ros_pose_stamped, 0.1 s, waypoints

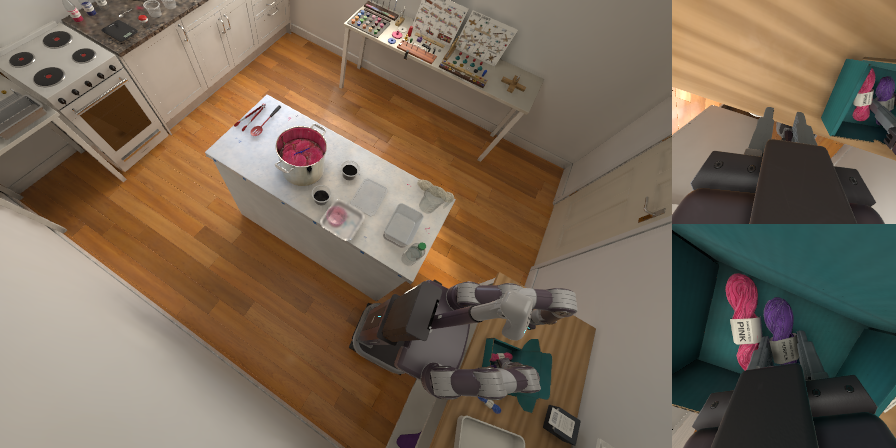R 470 43 25, 22 12 -97, 60 -80 4, 37. L 431 279 140, 1 0 -100, 9 -100 0, 30. Base. Camera -472 -309 1635, -11 39 -91, 89 44 8
right_pose: {position: {x: 0.4697, y: 0.0430, z: 0.0245}, orientation: {x: -0.940, y: -0.317, z: -0.124, w: 0.021}}
right_gripper: {position: 0.0374}
left_pose: {position: {x: 0.4306, y: 0.2792, z: 0.1402}, orientation: {x: 0.999, y: 0.043, z: 0.004, w: 0.002}}
left_gripper: {position: 0.0299}
base: {forward: 0.0000, left: 0.0000, turn_left: 0.000}

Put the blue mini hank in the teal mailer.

right_pose: {position: {x: 0.4545, y: 0.0355, z: 0.0906}, orientation: {x: -0.951, y: -0.302, z: -0.072, w: 0.015}}
right_gripper: {position: 0.0404}
left_pose: {position: {x: 0.4308, y: 0.2792, z: 0.1400}, orientation: {x: 0.999, y: 0.039, z: 0.003, w: 0.000}}
base: {forward: 0.0004, left: 0.0001, turn_left: 0.000}
